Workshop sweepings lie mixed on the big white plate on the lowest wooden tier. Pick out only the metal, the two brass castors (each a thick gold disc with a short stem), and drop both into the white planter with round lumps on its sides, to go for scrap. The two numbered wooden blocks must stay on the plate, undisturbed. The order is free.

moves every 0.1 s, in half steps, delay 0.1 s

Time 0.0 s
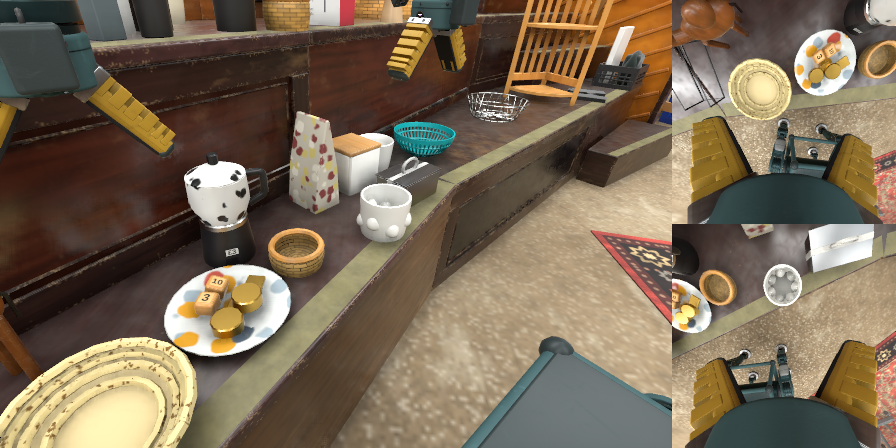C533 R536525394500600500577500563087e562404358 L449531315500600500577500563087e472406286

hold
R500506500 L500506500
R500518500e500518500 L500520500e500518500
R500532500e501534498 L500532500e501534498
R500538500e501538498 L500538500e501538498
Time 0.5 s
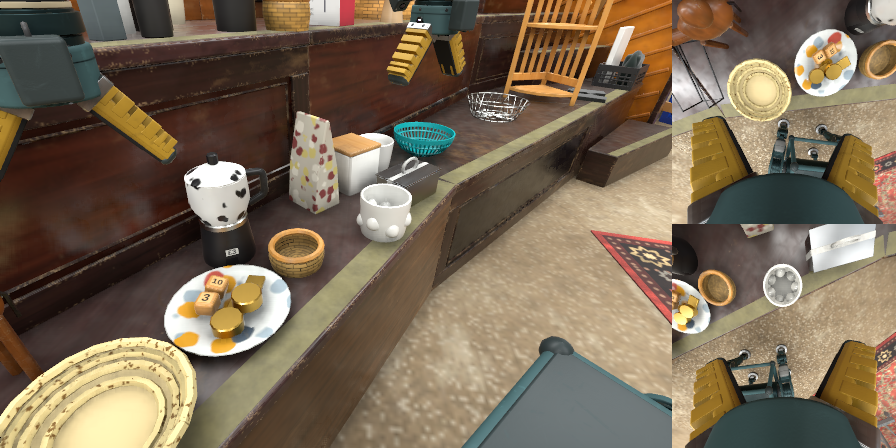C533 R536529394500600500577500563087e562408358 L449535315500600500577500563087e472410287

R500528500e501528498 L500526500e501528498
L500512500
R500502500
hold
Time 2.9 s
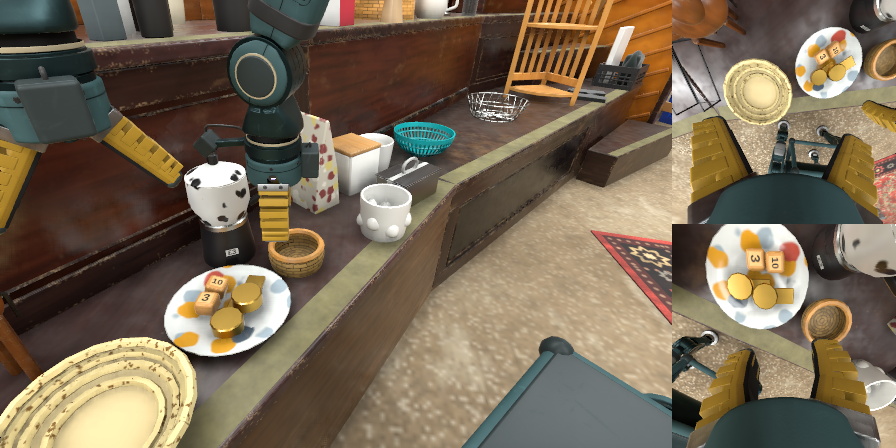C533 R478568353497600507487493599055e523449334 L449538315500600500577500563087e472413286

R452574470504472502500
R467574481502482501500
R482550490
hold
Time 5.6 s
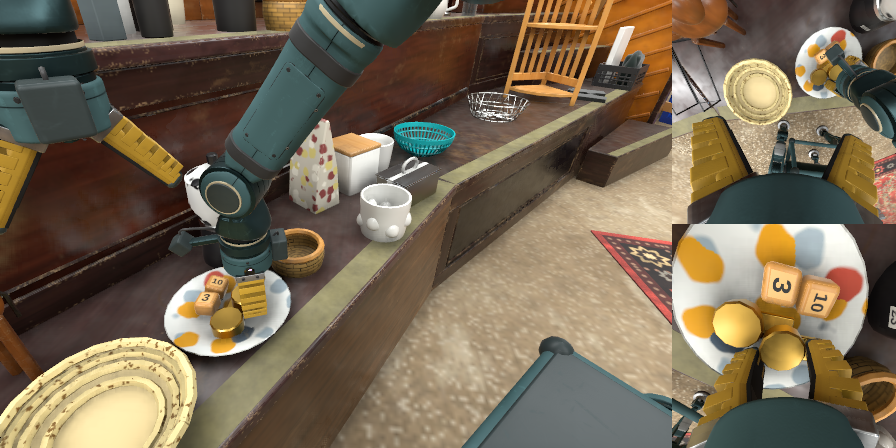C533 R470597350497600507472492596044e525486327 L449538315500600500577500563087e472413286

R503424508500502500490
R512410512500508500500
R527412527500518500500
R543424541501528498500
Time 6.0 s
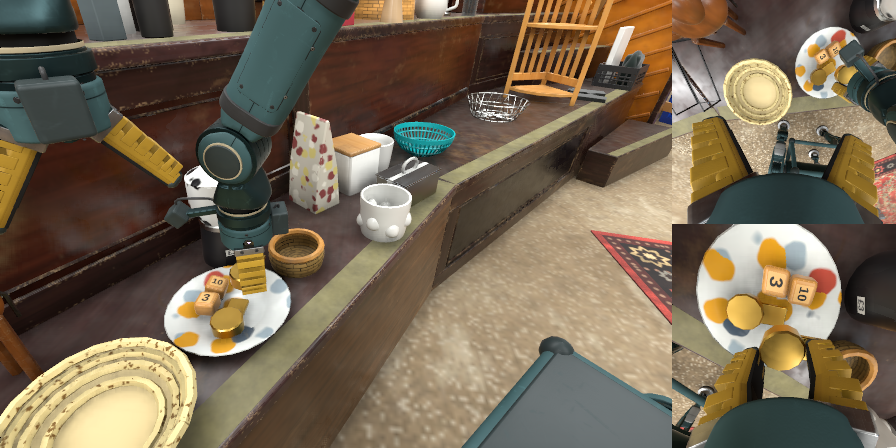C533 R472582351497600508476492597044e522463332 L449538315500600500577500563087e472413286

R557446553501534498500
R564460563501536498500
R568476565499538497500
R568484565501538498500
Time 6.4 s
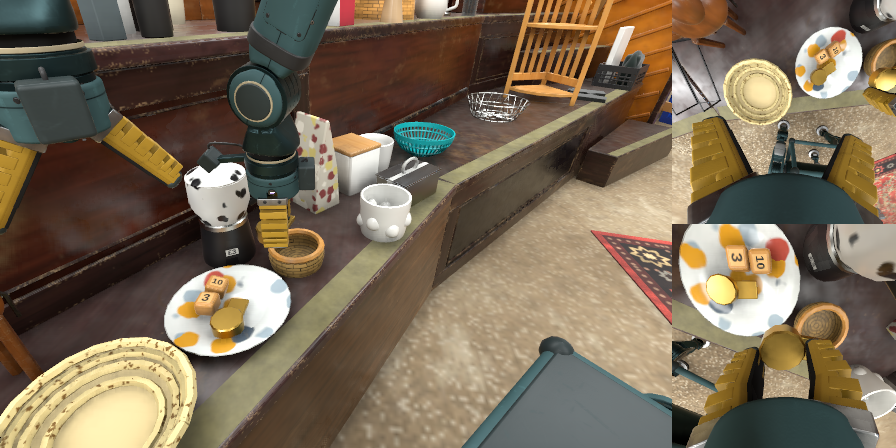C533 R484571363500600509500491600044e526451339 L449538315500600500577500563087e472413286

R570492565501536498500
R569496567500536500500
R569500567500538500500
R570500565501536498500
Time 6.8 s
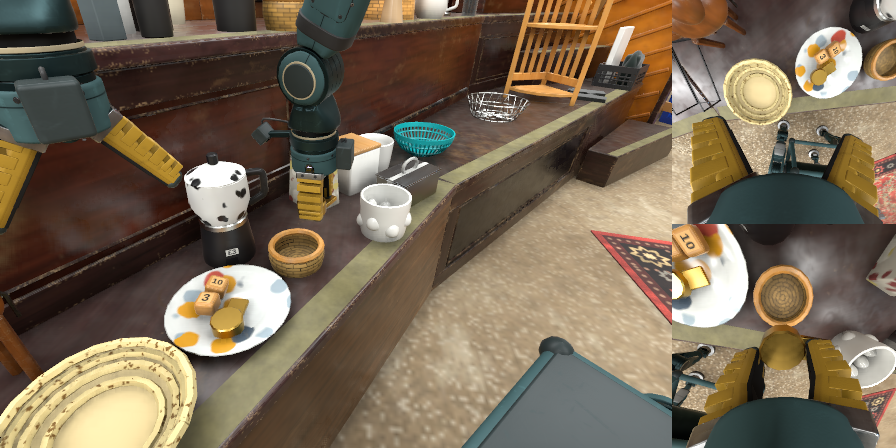C533 R498570377502600508526491596044e533449348 L449538315500600500577500563087e472413286

R570498565501536498500
R568498565503536499500
R570500565503538499500
R568504565501536498500
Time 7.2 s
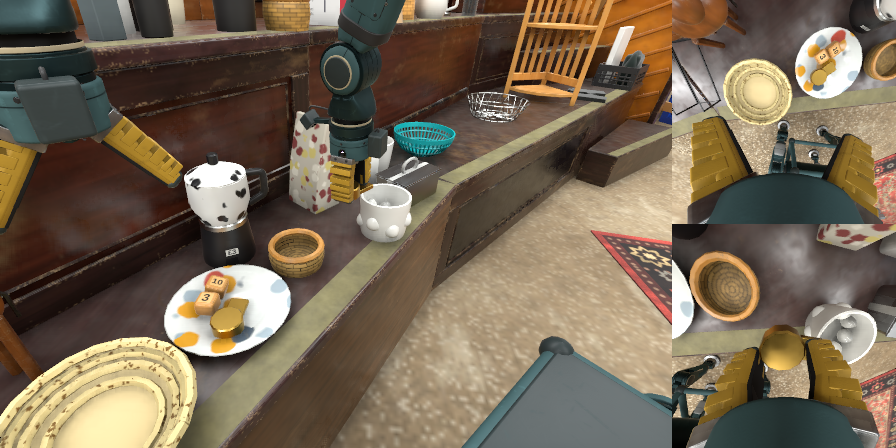C533 R512570390506599508551490586044e540449355 L449538315500600500577500563087e472413286

R570514565500530500500
R563526560500522500500
R547538542502512501500
R520542520502504501500
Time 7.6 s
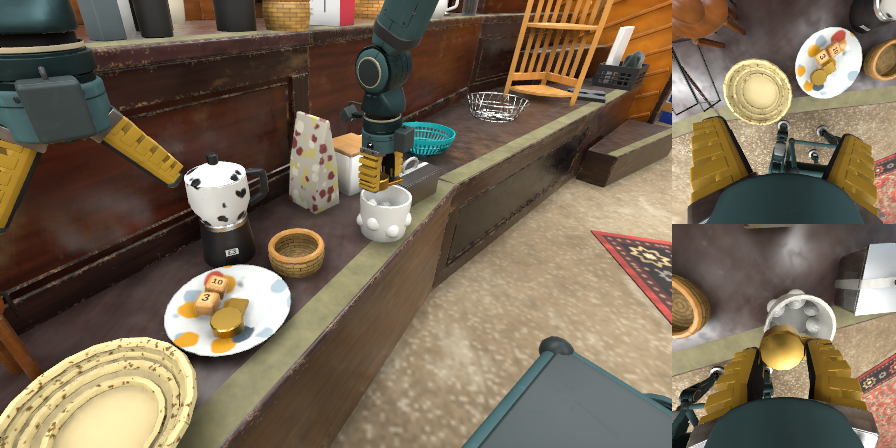C533 R526574403508599507567490574044e549456362 L449538315500600500577500563087e472413286

R507530505
hold
hold
hold
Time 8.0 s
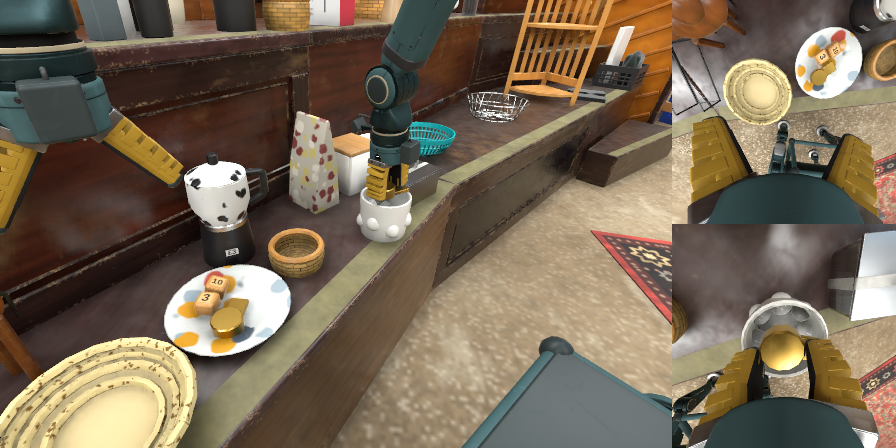C533 R528579405507599507567490573044e550460362 L449538315500600500577500563087e472413286

hold
hold
R500500500500500500513
hold
hold
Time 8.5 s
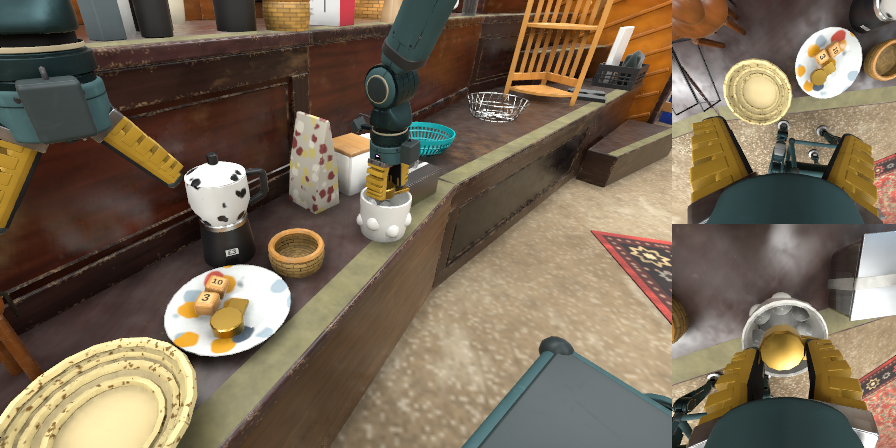C533 R528579405507599507567490573044e550460362 L449538315500600500577500563087e472413286

hold
hold
hold
R494486493
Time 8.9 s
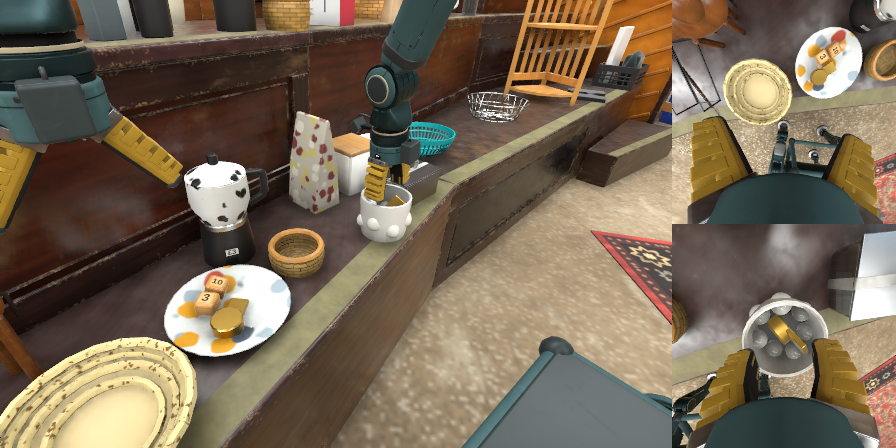C533 R528579405507599507567490573055e550460362 L449538315500600500577500563087e472413286

R486460483
R468452464499502502500
R446468439500504504500
R431492424503506508500
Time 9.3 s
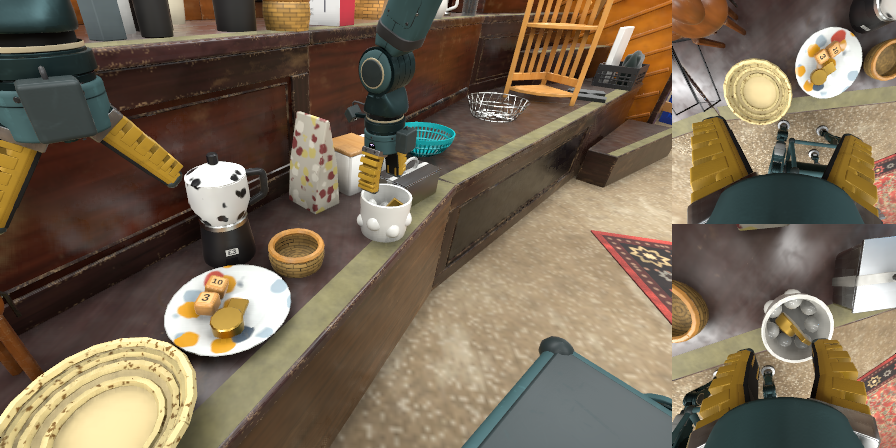C533 R521571397506600507568491572055e544450359 L449538315500600500577500563087e472413286

R424504419504508511500
R427510418503510512500
R428512416505508513500
R426512415505508513500
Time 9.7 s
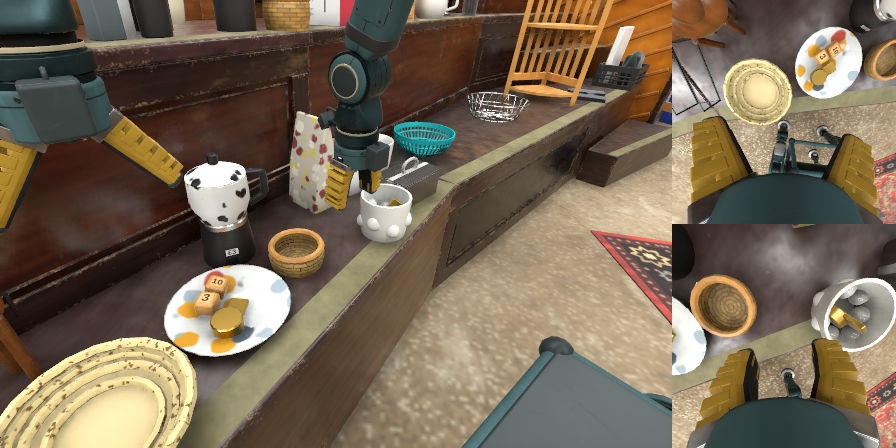C533 R506573380498599511573494568055e533449347 L449538315500600500577500563087e472413286

R425510417504508515500
R425510417503510514500
R426510420503510512500
R427512418505508513500
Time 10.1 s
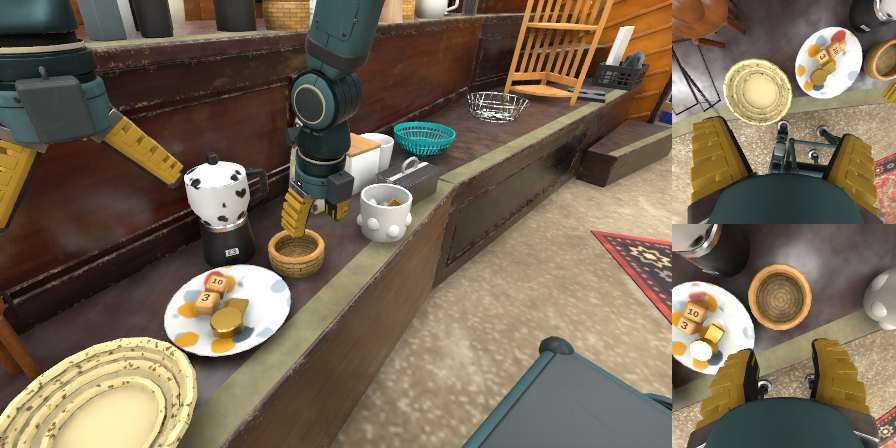C533 R490575363489598514578500563055e523450334 L449538315500600500577500563087e472413286

R424512414504508515500
R426512420504508515500
R424516419505508513500
R431526428504506511500
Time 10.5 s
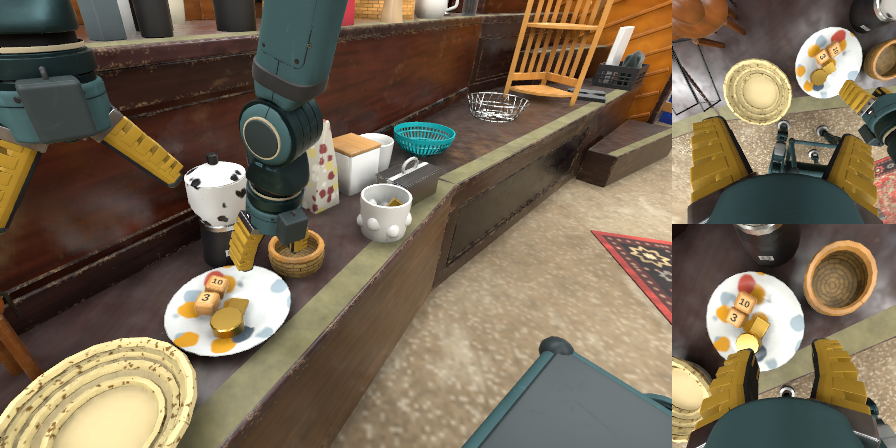C533 R474578345480596518581506558055e515455316 L449538315500600500577500563087e472413286

R439540445501504507500
R456538466500504504500
R480520485
hold
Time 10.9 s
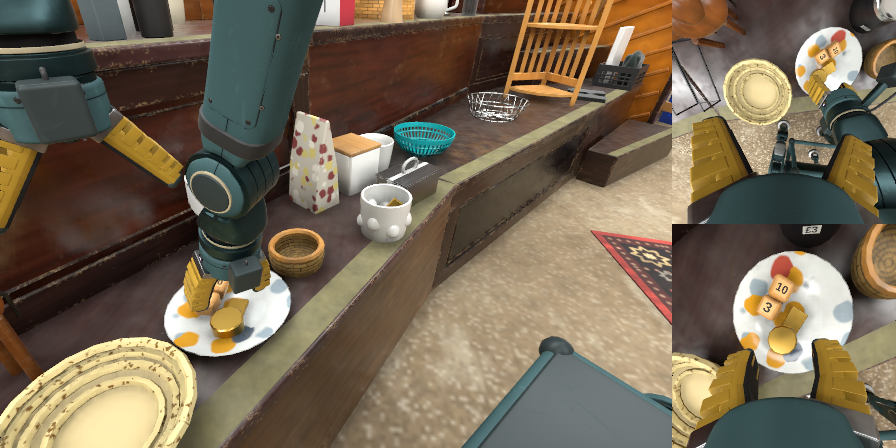C533 R465584337478595520583508556055e513465306 L449538315500600500577500563087e472413286

hold
hold
R493524506
R489546510503500499500
R488558512
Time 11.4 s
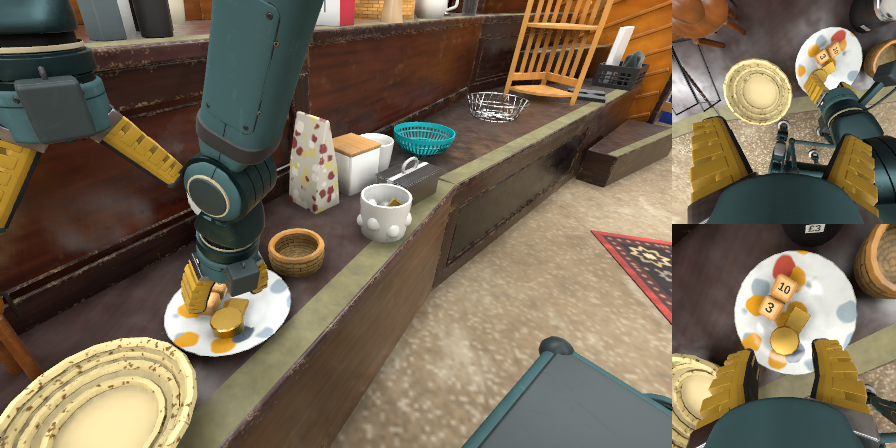C533 R464587338478595520583508556055e514471306 L449538315500600500577500563087e472413286

R488552512
R492542509
R493532506
R495516502
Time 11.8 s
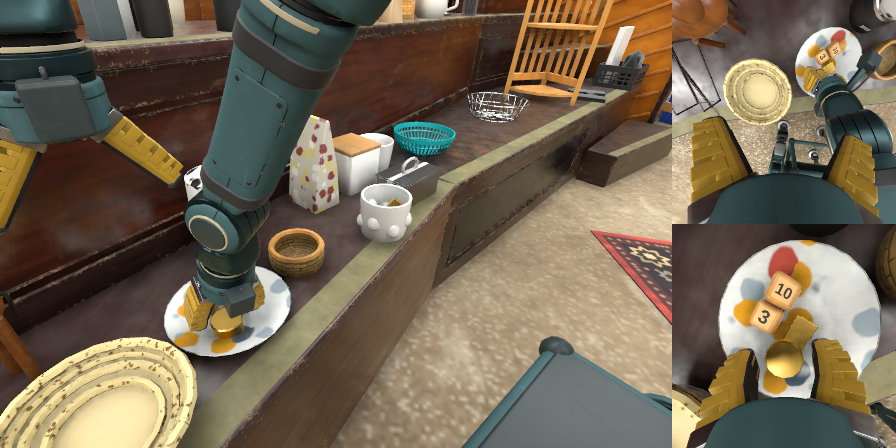C533 R462597340478595521583507556055e517484307 L449538315500600500577500563087e472413286

hold
hold
R500502500500502500479
hold
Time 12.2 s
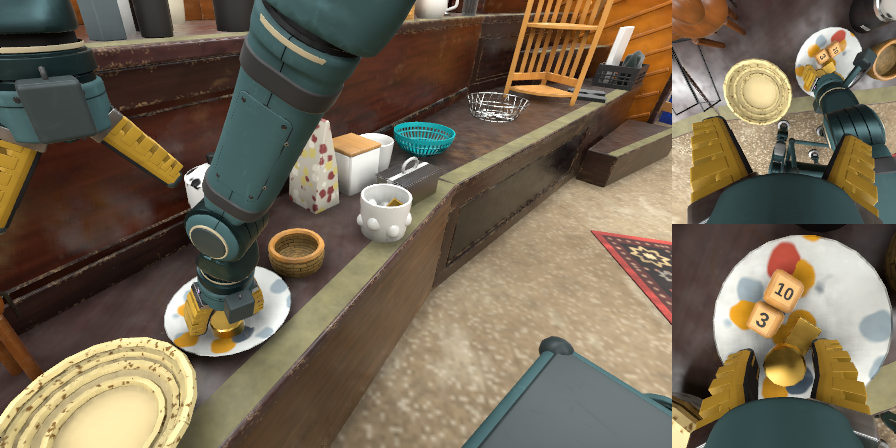C533 R461599340478595521583507556055e518485307 L449538315500600500577500563087e472413286

R500500500500500500500
hold
hold
hold
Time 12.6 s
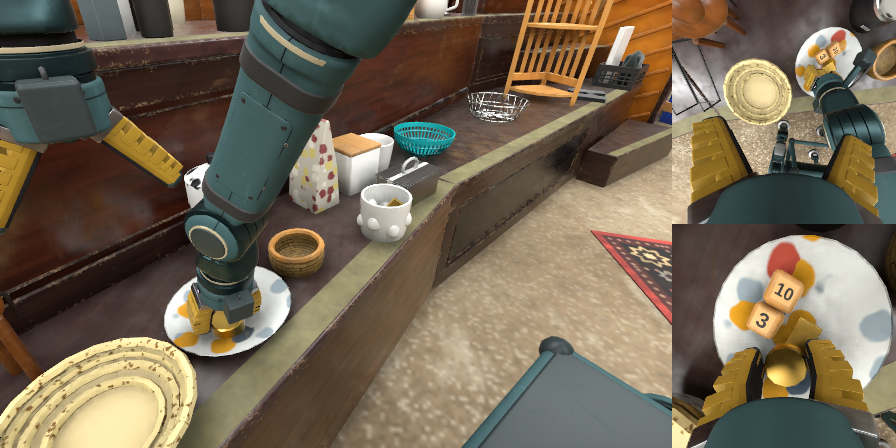C533 R461599340478595521583507555044e518485306 L449538315500600500577500563087e472413286

hold
hold
R501478503 L488496482
R501452503500500500490 L476492465
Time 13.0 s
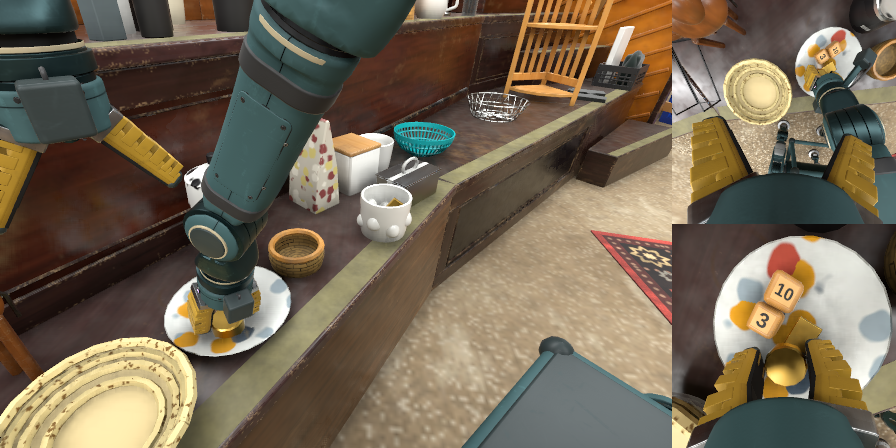C533 R462598340478595521583507555044e517483307 L449538314500600500577500563087e471413285

R502420505500504500500 L469490451
R510406511500512500500 L469490451
R522408525500522500500 L468490453
R532426536501532498500 L472490459
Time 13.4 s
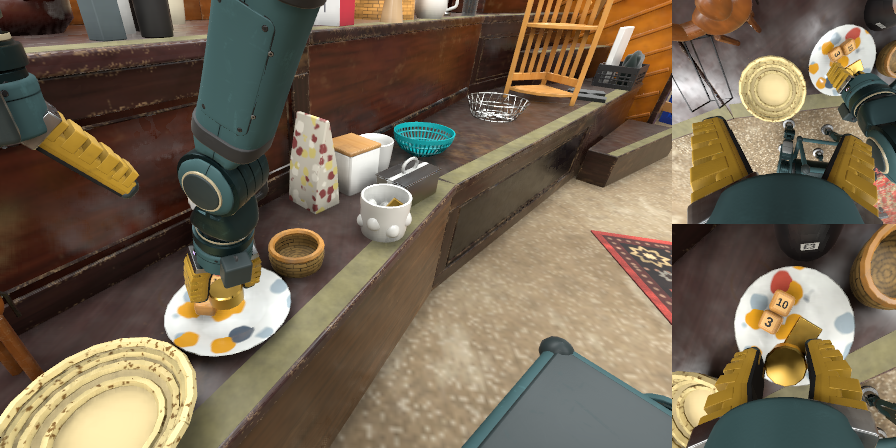C533 R464580343479595523587507548044e513463307 L442536304500600500577500563087e467411278

R540446544501538498500 L483494475
R543460547501540498500 L493498490
R545472548501538498500
R546478551500538500500
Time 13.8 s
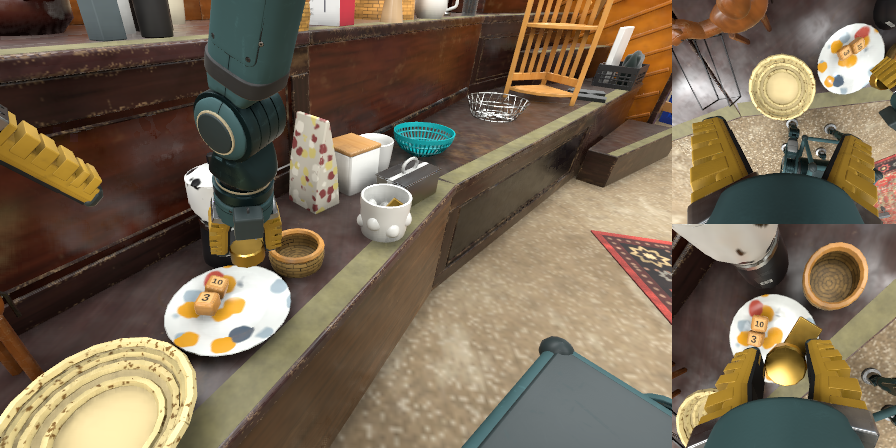C533 R473571352487595528597506523044e512454307 L440535301500600500577500563087e465410275

R547486551500538500500
R548490554501538498500
R548496549501538498500
R547498551502538501500
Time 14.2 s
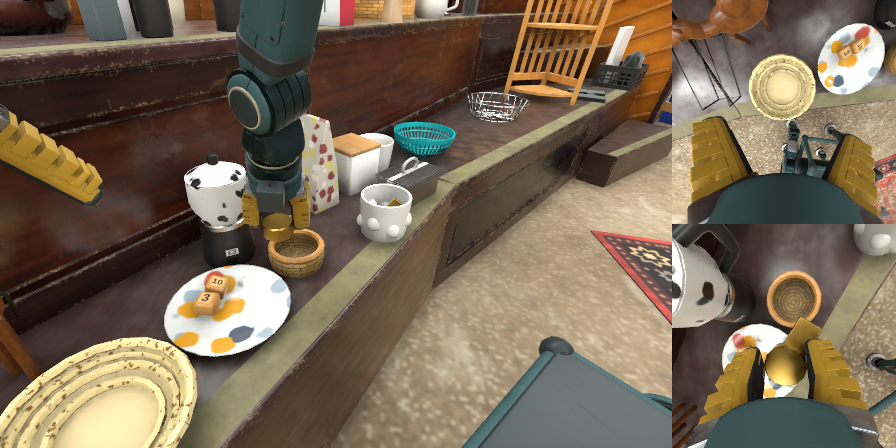C533 R483569363496595530600506495044e513452310 L440535301500600500577500563087e465410275

R549500552500538500500
R551500553501538498500
R549498552501536498500
R549498552503538499500
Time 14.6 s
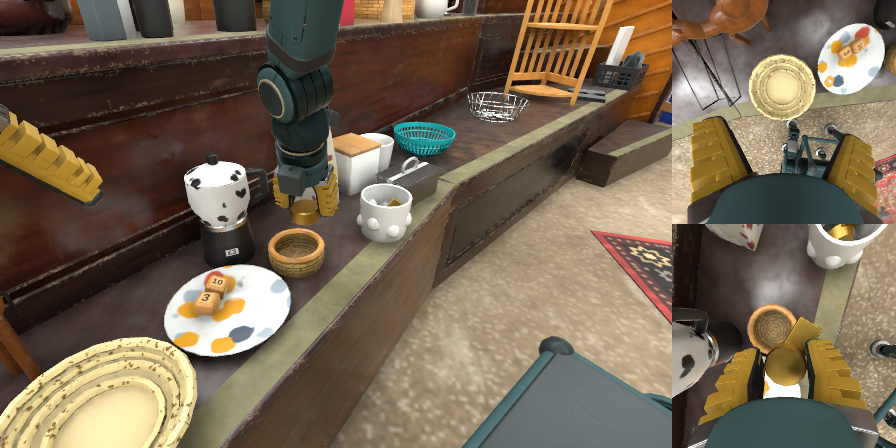C533 R493569374505595531595506468044e514454315 L440535301500600500577500563087e465410275

R547498551500538500500
R550500550500538500500
R549500552500538500500
R549500552503538499500
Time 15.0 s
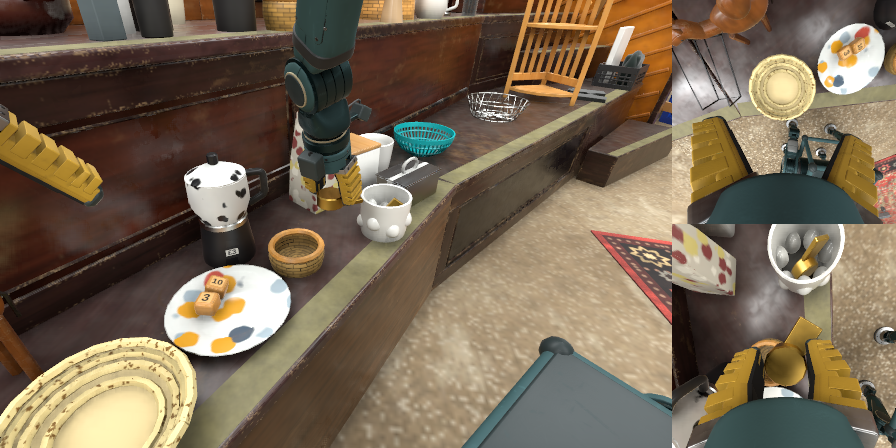C533 R503569385513595528582506444044e517457321 L440535301500600500577500563087e465410275

R549498552502538501500
R549500552500538500500
R547500551500536500500
R551504553501536498500
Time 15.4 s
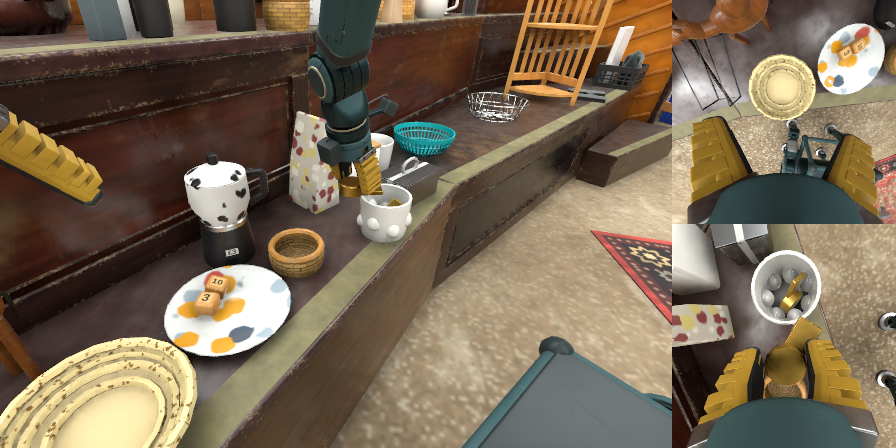C533 R514569396520595524563506423044e520461329 L440535301500600500577500563087e465410275

R555512559500532500500
R558524562500528500500
R545538546500518500500
R523544523
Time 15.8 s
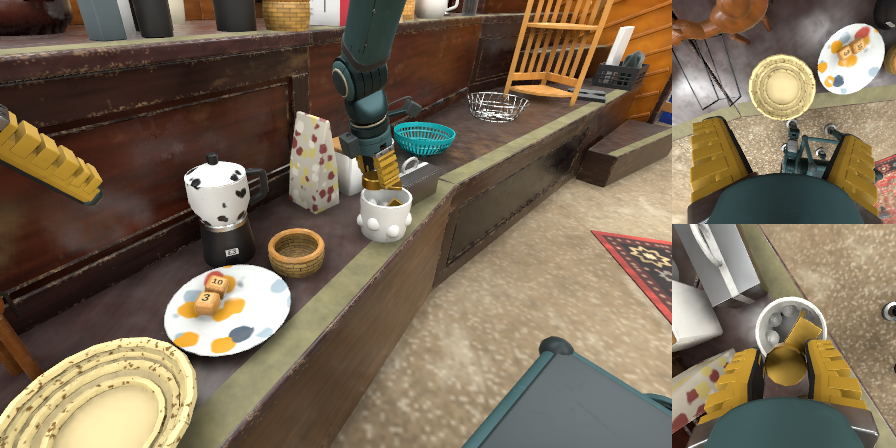C533 R524574407525595519547506412044e527470338 L440535301500600500577500563087e465410275

R508530508
hold
hold
hold
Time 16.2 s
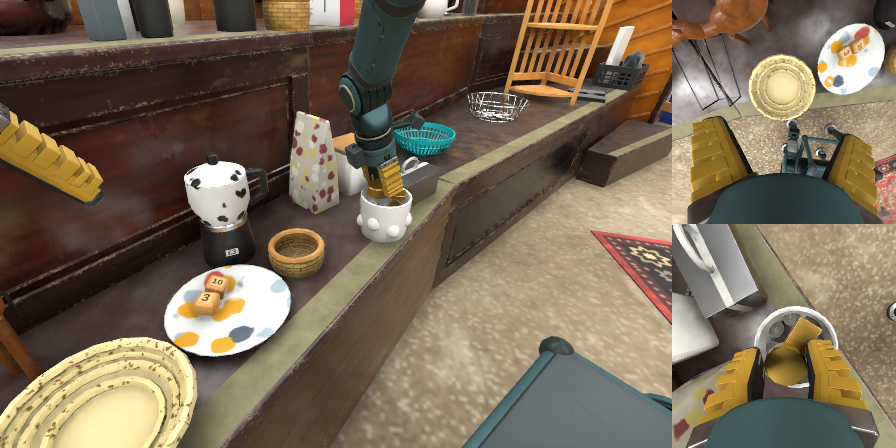C533 R525578409525595520547506412044e529473340 L440535301500600500577500563087e465410275

R503498503500512500500
R510498507500524500500
R512500507500528500500
R509498508500526500500
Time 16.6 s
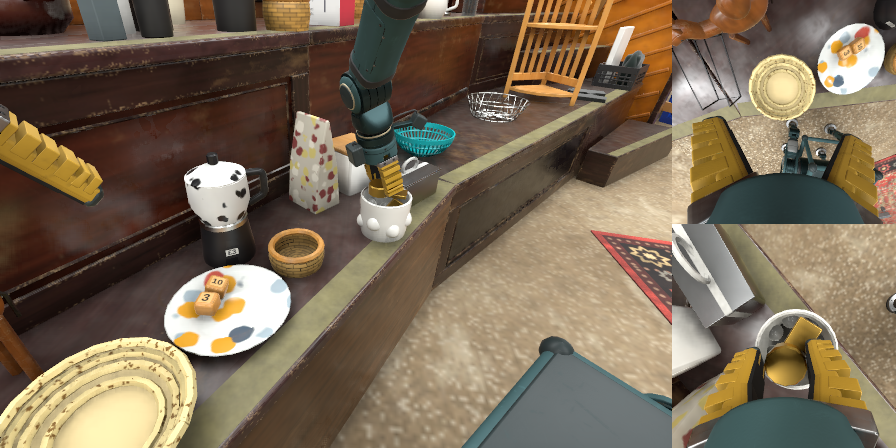C533 R527578410527595517535506406044e531475341 L440535301500600500577500563087e465410275

R507498505500516500500
R504498502500506500500
hold
hold
R500500500500500500514
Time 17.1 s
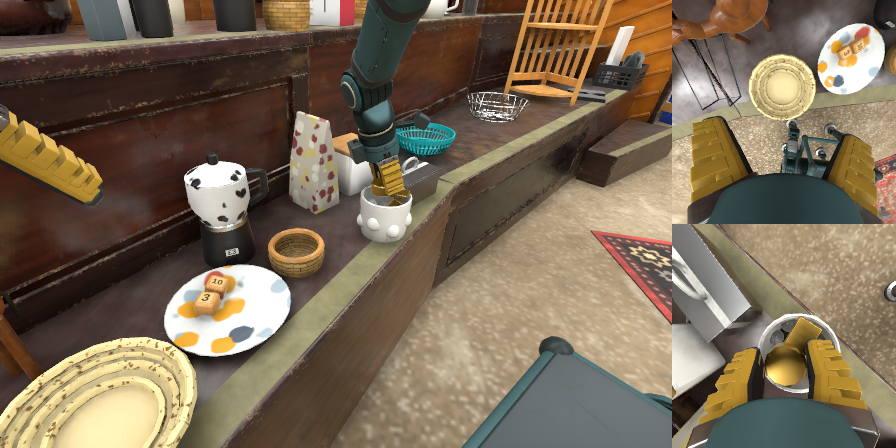C533 R528578410529595514528506404044e532476342 L440535301500600500577500563087e465410275

hold
hold
hold
R500496500
R500474500
